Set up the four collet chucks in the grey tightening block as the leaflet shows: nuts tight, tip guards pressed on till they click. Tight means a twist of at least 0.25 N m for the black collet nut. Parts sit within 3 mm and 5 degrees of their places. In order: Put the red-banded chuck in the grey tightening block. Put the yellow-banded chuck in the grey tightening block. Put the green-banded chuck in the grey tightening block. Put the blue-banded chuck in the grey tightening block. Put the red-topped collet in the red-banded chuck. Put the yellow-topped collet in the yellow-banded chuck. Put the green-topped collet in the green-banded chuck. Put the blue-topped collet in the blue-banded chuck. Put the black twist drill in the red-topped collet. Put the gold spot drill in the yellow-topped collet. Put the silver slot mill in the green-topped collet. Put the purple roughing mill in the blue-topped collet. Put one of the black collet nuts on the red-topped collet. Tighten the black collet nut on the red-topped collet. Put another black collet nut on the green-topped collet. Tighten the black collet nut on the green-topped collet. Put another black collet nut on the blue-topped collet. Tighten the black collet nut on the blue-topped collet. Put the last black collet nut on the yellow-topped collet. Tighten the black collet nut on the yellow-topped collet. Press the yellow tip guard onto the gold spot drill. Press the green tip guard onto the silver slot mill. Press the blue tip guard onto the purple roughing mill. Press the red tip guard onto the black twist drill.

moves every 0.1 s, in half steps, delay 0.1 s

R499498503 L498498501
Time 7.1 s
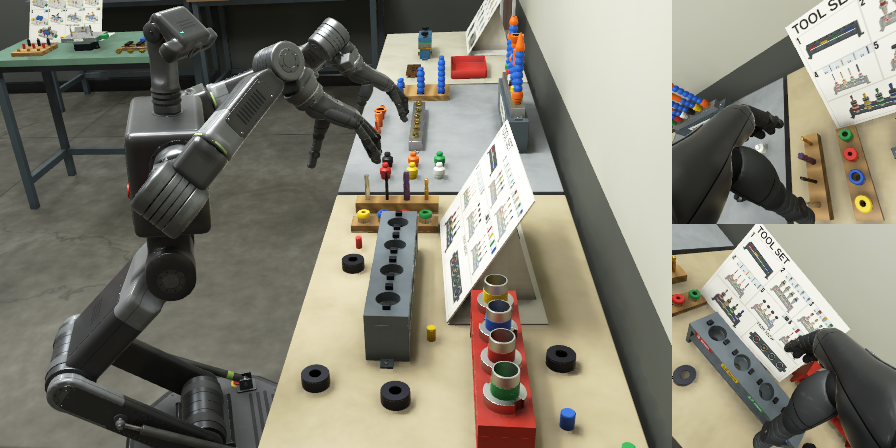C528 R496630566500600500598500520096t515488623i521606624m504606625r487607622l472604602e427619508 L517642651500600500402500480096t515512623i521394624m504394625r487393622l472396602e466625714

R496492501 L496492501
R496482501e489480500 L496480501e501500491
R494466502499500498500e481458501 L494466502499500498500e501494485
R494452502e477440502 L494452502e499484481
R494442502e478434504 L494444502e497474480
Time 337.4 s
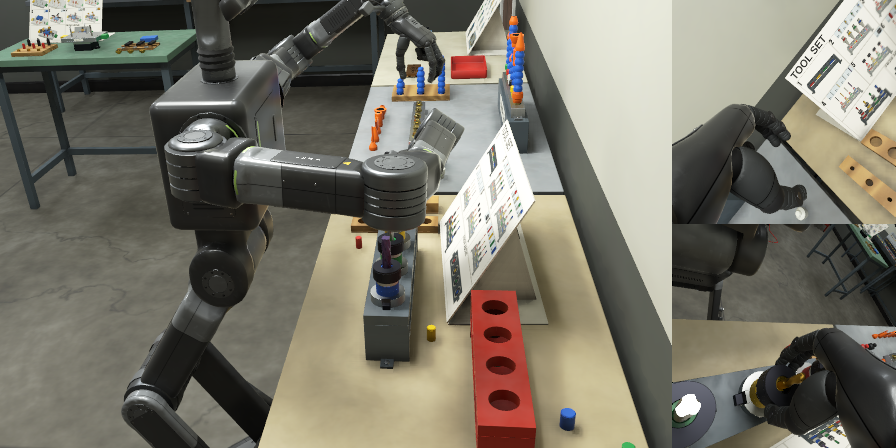C528 R519667576499600499449501586043t515517625i524575626m506575625r490541558l478541553e512609482 L541623673500600500411500546057t515489624i524417626m506417625r490460566l478460559e461618710

R502500498502588498500i499495499r499501498l500501498e478422471 Le502506500
R502498498500578498500t501510498
R500498498500572500500t501511498i499494499r500501499e488436500
R500498498500568500500t501514498i499493499r500501500e496484497
R500498498500566500500t501516498i499492499m500493498e503534492
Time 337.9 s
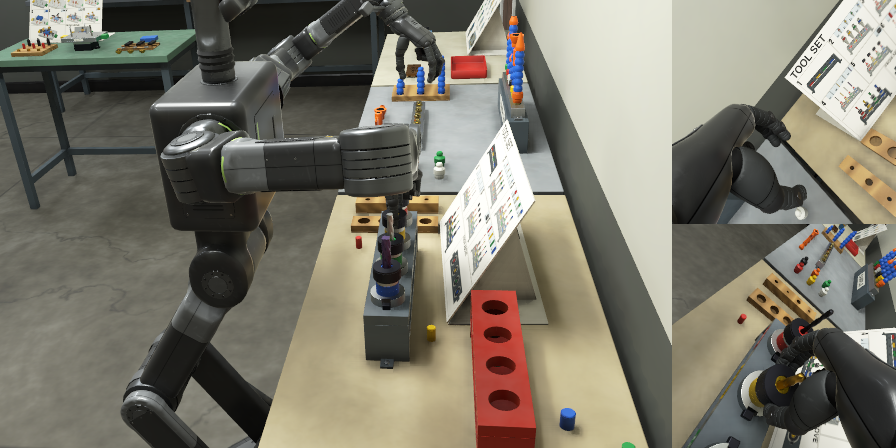C528 R520667576499600499518501598043t515517624i524575625m506575625r490542556l478542551e508595478 L541624674500600500411500546057t515489624i524417626m506417625r490460566l478460559e462619710

R500498498500574500500e510566499
R500498498500586500500
R502498498500598498500t501514498i499493499
R502498498500608498500t501512498
R502498498500616498500t500511498m500494498
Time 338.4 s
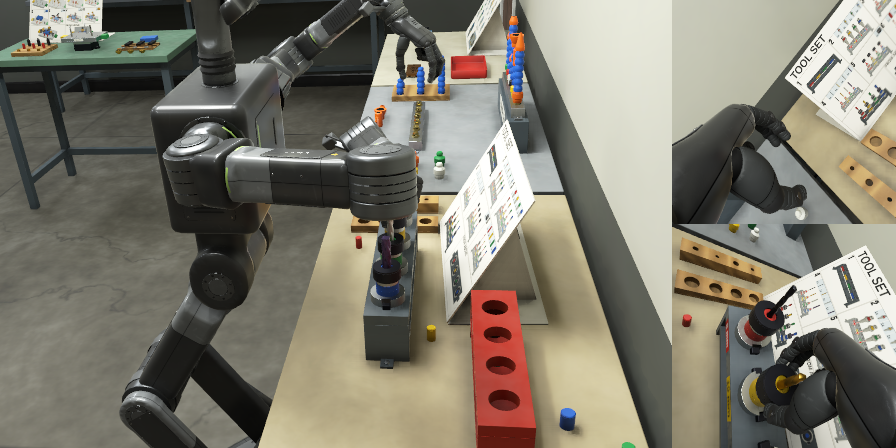C528 R520667576499600499577501563043t516518625i524576626m506575625r490543556l478542551e513606484 L541623673500600500411500546057t515489624i524417626m506417625r490460566l478460559e462619710

R502498498500622500500i499494499m500494499
R502498498498622500500e533506627
R502498498498620500500t501513498e519464629
R501498496496620499500e512470618 Le494496501
R501498496496622499500e507498598
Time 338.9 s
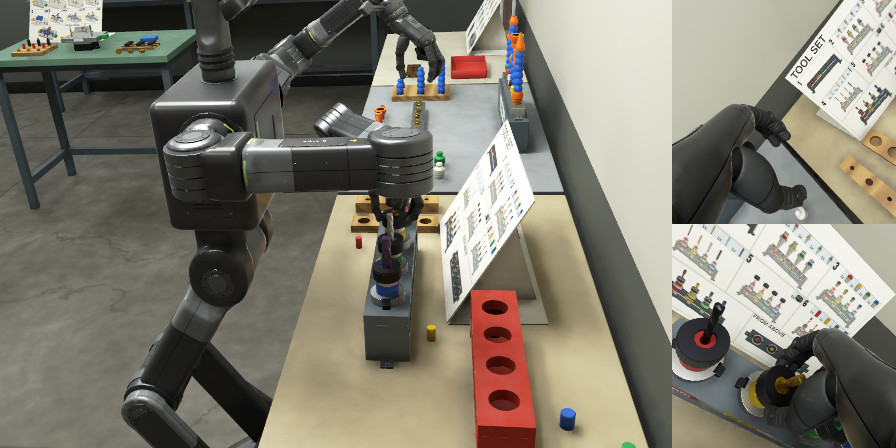C528 R520667576500600501591501458043t514516624i524574625m506574625r490543556l478542551e520605512 L541624673500600500411500546057t515489624i524417626m506417625r490460566l478460559e461618710

R499498496498614500500e498500579
R499498496498578500500
hold
hold
hold
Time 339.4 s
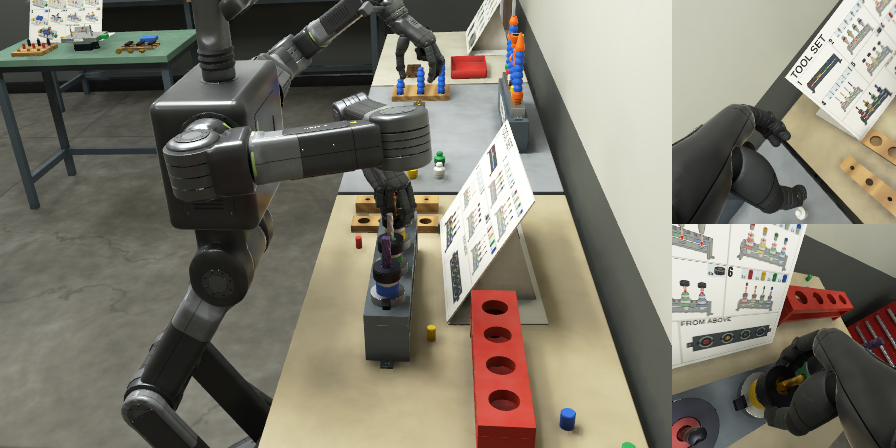C528 R520667576500600500556499417043t514516624i524574625m506574626r490543556l478542551e520605522 L541624673500600500411500546057t515489624i524417626m506417625r490460566l478460559e461618710

R501498496500500502500t501507499i500498500m500498499
R501498496500496502500t499500500i499500500m500500501
R501498496500478502500t500499500i500501500m500501500
R500498498500454502500t500499500i500502500m500502500
R500500498500422502500t500499500i500503500m500503500
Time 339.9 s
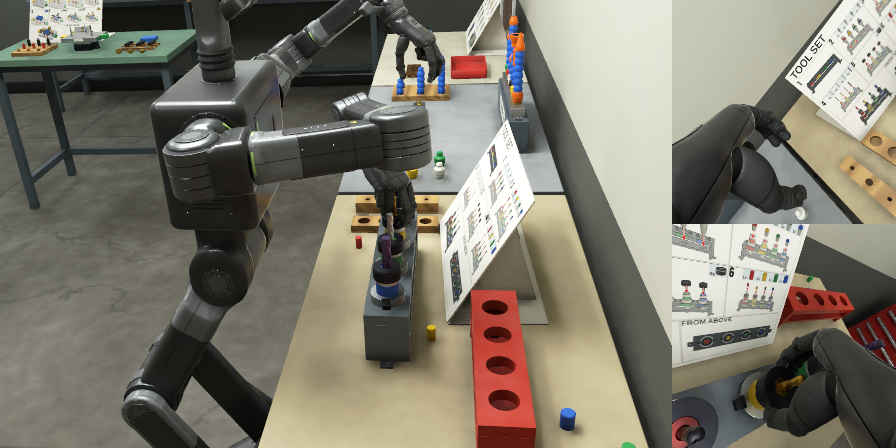C528 R520667576500600500563500423047t514514625i523575625m506575626r490543556l478542551e520604520 L541624673500600500411500546057t515489624i524417626m506417625r490460566l478460559e461618710

R500500498500398502500t500498500i500503500m500503500
R500498498502384500500
R498498498502380500500e487486399
R498498498502380500500t500501500i500501500m500502500r500499502l500498503
R498500498500378502500t501502500r500498506l500499503
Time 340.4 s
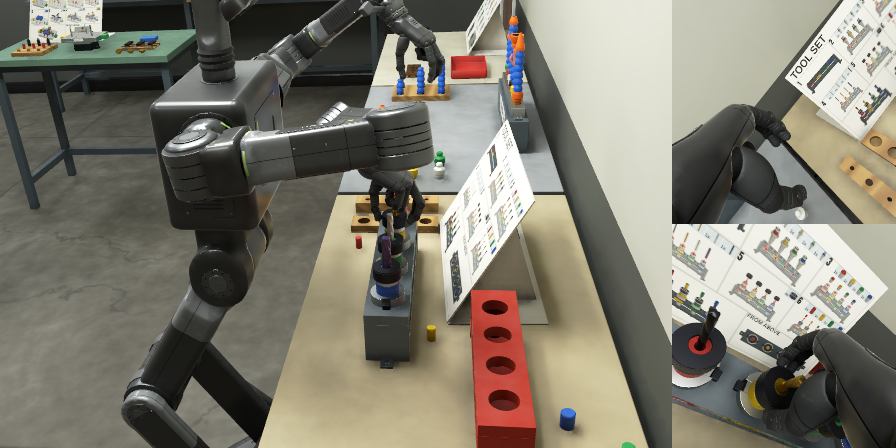C528 R520667576499600499600501501052t514512625i523578625m506578626r490543556l478542551e518599499 L541624673500600500411500546057t515489624i524417626m506417625r490460566l478460559e461618710

R500498500500378502500r500500505l501498506e463488386
R500498500502382502500m500500499r500499503l501499503
R500498500504396501500r500500502l500500503e467478432
R500498498504412501500r500500502l500500502
R500498498502422502500r500500502
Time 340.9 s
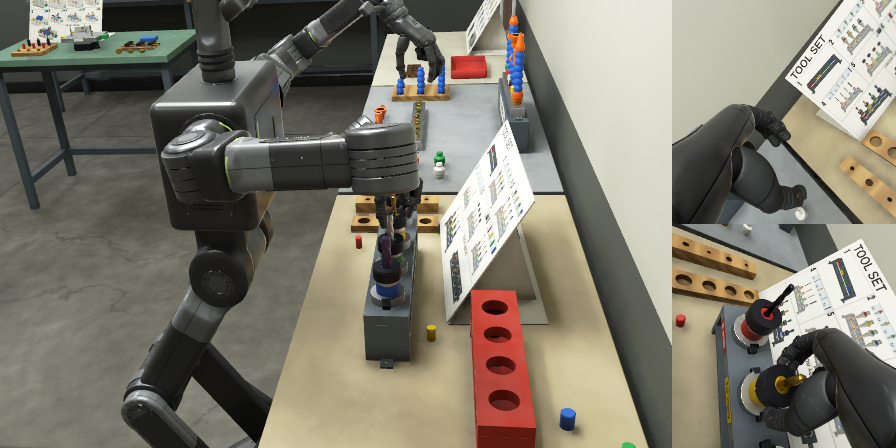C528 R519667576499600498557502582051t515514625i523579625m506579625r490541563l478540557e509595480 L541623673500600500411500546057t515489624i524417626m506417625r490460566l478460559e461618710

R500498500502430502500r500500502l500500501
R502496500504434501500l500500501
R502498500502434500500r500500502e507548495
R502498498502432500500r500499501e511586490
R497500496502422502500r500499501
